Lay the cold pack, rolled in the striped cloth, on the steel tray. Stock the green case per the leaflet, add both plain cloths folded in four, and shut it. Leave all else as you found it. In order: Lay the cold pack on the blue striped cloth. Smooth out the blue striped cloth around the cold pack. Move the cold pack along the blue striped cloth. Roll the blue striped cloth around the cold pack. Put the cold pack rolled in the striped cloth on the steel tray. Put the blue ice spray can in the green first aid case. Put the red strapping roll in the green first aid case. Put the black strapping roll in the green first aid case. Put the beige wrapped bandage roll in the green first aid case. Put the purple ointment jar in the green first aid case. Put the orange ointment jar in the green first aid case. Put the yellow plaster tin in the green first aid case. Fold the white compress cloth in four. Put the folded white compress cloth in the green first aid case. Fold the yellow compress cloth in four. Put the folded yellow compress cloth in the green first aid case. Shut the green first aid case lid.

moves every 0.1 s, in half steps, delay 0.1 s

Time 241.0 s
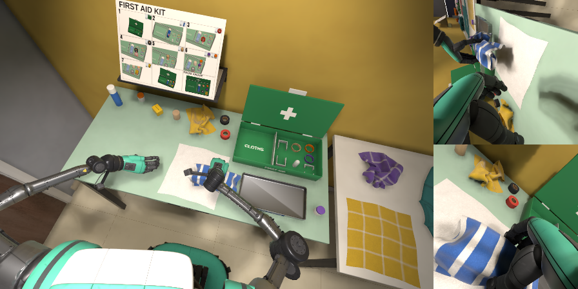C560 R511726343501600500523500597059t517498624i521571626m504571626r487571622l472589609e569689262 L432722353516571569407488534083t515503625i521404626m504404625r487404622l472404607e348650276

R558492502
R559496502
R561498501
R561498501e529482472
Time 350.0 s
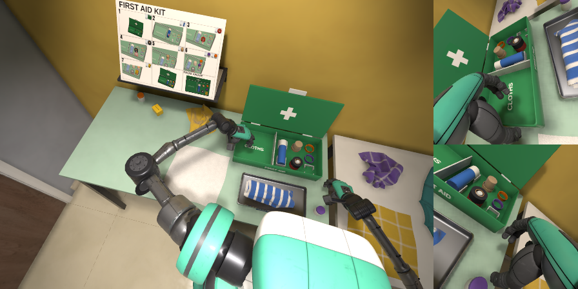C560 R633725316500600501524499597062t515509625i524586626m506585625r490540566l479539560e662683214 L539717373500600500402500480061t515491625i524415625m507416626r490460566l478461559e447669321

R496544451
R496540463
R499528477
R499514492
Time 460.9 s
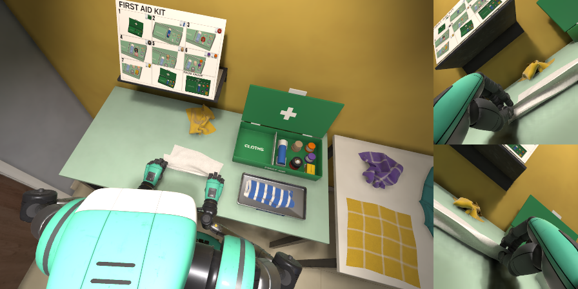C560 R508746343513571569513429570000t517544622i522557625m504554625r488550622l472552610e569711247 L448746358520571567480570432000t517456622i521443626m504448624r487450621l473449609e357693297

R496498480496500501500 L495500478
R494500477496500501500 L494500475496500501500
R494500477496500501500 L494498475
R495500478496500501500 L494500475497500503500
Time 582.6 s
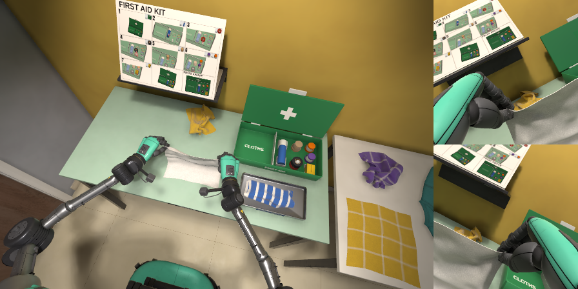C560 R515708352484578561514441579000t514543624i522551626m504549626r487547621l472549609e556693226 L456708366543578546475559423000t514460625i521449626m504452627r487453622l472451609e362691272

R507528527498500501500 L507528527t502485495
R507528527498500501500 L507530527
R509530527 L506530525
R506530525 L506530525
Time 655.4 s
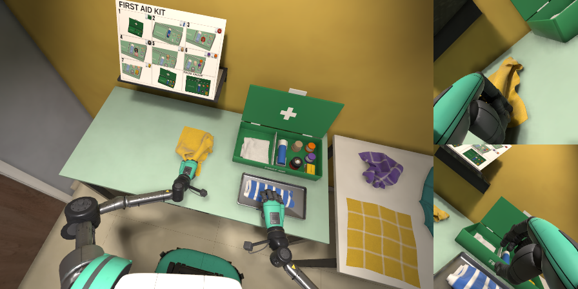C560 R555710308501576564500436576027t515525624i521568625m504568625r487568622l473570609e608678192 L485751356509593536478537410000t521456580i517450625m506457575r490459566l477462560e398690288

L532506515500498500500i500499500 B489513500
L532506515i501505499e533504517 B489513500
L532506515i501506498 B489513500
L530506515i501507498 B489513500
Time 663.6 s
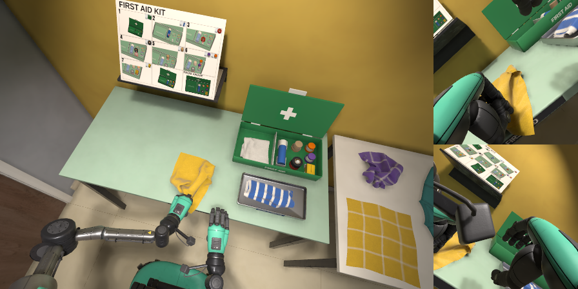C560 R507724293507565576506424565054t515512624i521581625m504581625r487582622l472584609e551711171 L482743312516592536464539415000t521456580i518455623m506457575r490459566l477462560e379698272

R463536497518502498500 L477466506502498487500e465484497
R463536497518500498500 L465464507503496484500i499500500e456480493
R463536497518500498500 L453462511503496484500
R466536499518500498500 L449462512503496484500i500498501
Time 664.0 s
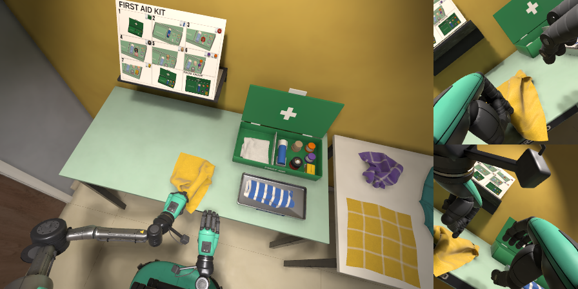C560 R499732293509554583505416554054t515512624i521581625m504581625r487582622l472584609e541717170 L476735314524589538470544415000t521456580i518456623m506457575r490459566l477462560e370695271

R468534498518500498500 L446462514503496484500i500498501
R470530497518500498500 L441462513504496486500i500498501
R474528498518500498500 L442462515504496486500i499498501
R477526499518498498500 L444466514503498484500
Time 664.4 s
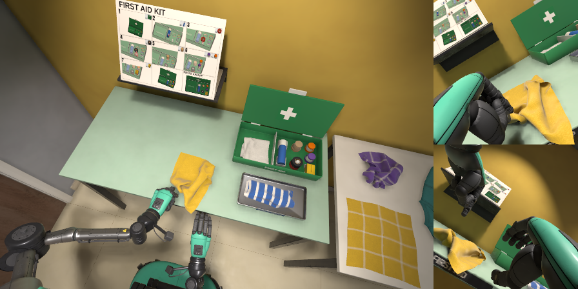C560 R492738292509542590504409542054t515512624i521581625m504581625r487582622l472584609e537720174 L465727317533585541477549416000t521456580i518453624m506457575r490459566l477462560e357689265

R479526501515496499500 L447470513499498479500e444462470
R484522503513494500500 L452472514496496476500e448462471
R487520504510492499500 L452472516495496472500e454462469
R486518502508492499500 L453476517494498470500
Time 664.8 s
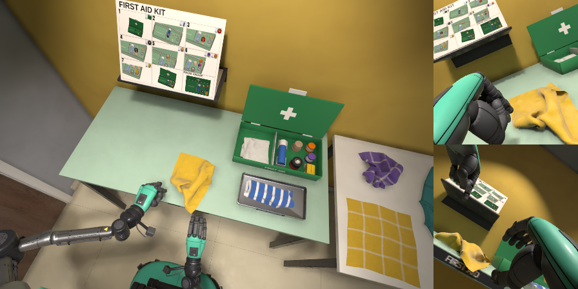C560 R488742293507533594503405532054t515512624i521581625m504581625r487582622l472584609e536722178 L455721319543580541486551415000t521456580i517453624m506457575r490459566l477462560e348683260

R486518502509490501500 L453478517494498468500
R489516504511490501500 L453478517494498468500
R490516503508490499500 L452478520494498470500
R492514502508492499500 L452480520494496470500
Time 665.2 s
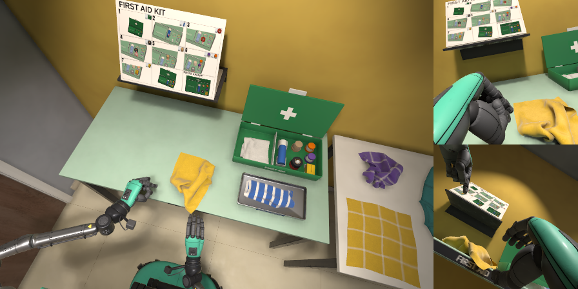C560 R485746294500525597501403525054t515512624i521581625m504581625r487582622l472584609e536723184 L445715323561569539500549413000t521456580i517453624m506457575r490459566l477462560e338674251

R495512504508492499500 L454482519494496468500
R495510504508490499500 L458484518494498470500
R497506503506492500500 L469490514494500477500
R499504503504496501500 L480494511495500485500
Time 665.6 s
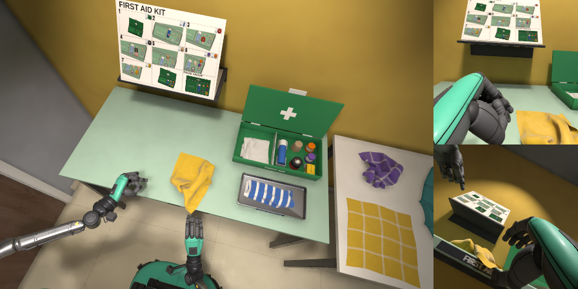C560 R483748294494519598499402519054t515512624i521581625m504581625r487582622l472584609e536723187 L436711327573557538511545411000t521456580i517453624m506457575r490459566l477462560e335670247

hold
hold
hold
hold
hold
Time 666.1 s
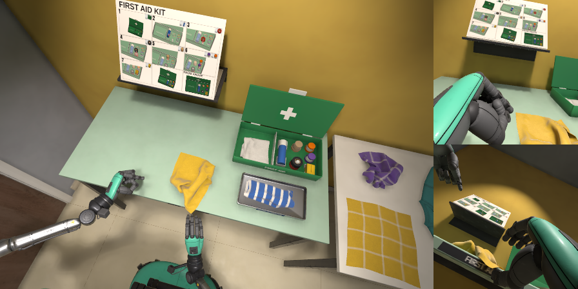C560 R483749294492517598499402517054t515512624i521581625m504581625r487582622l472584609e536723189 L434710328576553537514542410000t521456580i517453624m506457575r490459566l477462560e334668246

R499502503
R497502505
R499502509
R497504509
R497504509
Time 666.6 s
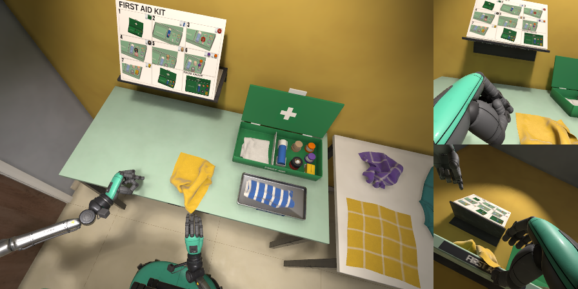C560 R483750296492517598499402517054t515512624i521581625m504581625r487582622l472584609e535723190 L434710328576553537514542410000t521456580i517453624m506457575r490459566l477462560e334668246

R497502509
R497502511
R497502511
R499502511
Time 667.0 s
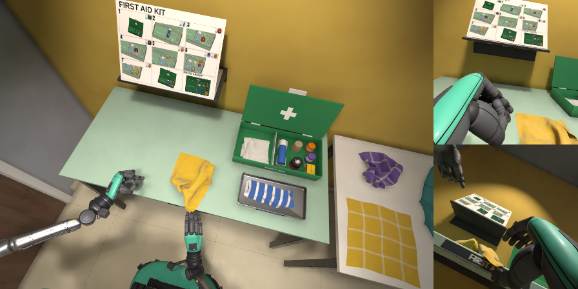C560 R482750298492517598499401517054t515512624i521581625m504581625r487582622l472584609e534724192 L434710328576553537514542410000t521456580i517453624m506457575r490459566l477462560e334668246

R499502511
R500500513
R500498513
R500498513
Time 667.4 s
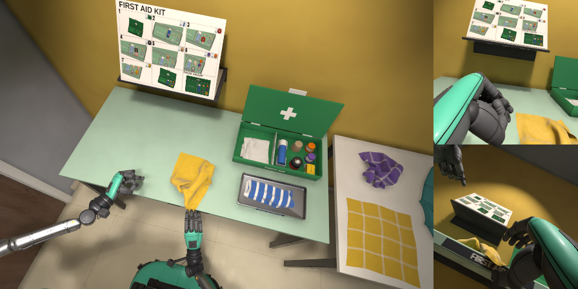C560 R482751301492517598499402517054t515512624i521581625m504581625r487582622l472584609e533724194 L434710328576553537514542410000t521456580i517453624m506457575r490459566l477462560e334668246

R499500511
R501500510
R501500510
R501500510
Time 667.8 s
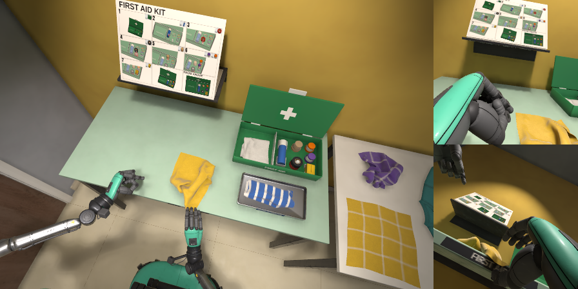C560 R482751303492517598499402517054t515512624i521581625m504581625r487582622l472584609e532724195 L434710328576553537514542410000t521456580i517453624m506457575r490459566l477462560e334668246

R501500510
R501500508
R500498506
R501498502
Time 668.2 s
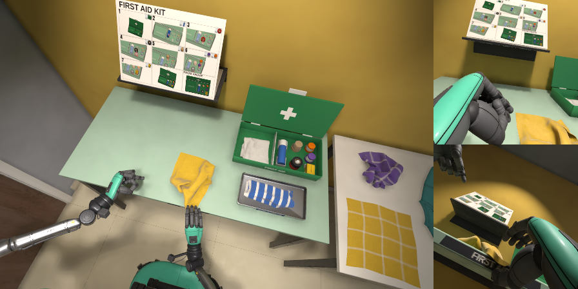C560 R482751305492517598499402517054t515512624i521581625m504581625r487582622l472584609e531724197 L434710328576553537514542410000t521456580i517453624m506457575r490459566l477462560e334668246

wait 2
Rt500503500i500498500m500498500r500498500l500497500
Rt500506500i500495500m500495500r500495500l500494500
Rm500495500l500494500
R500500500t500505500i500495500m500495500r500495500l500494500
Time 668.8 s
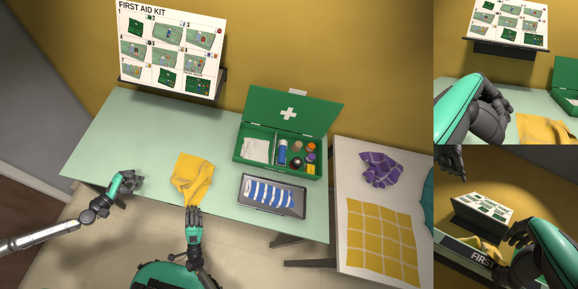C560 R482751305493517598499402517047t515516624i521578625m504578625r487579622l472579609e531724197 L434710328576553537514542410000t521456580i517453624m506457575r490459566l477462560e334668246

Rt500504500i500495500m500495500r500495500l500494500
Rm500495500r500495500l500494500
Rt500503500i500496500m500495500r500495500l500494500
Rt500504500i500496500m500495500r500495500l500495500
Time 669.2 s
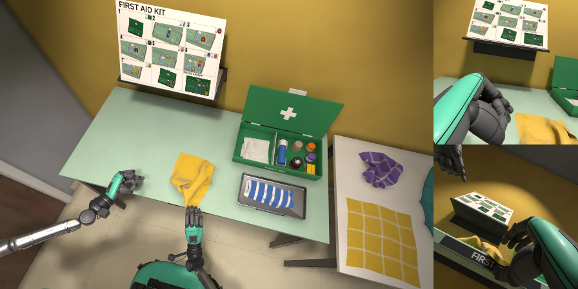C560 R482751305493517598499402517037t515520624i521573625m504572625r487573622l472572609e531724197 L434710328576553537514542410000t521456580i517453624m506457575r490459566l477462560e334668246

Rt500504500i500496500m500495500r500495500l500495500
Rt500504500i500496500m500495500r500495500l500495500
Rt500504500i500496500m500495500r500495500l500495500
Rt500504500i500496500m500495500r500495500l500495500
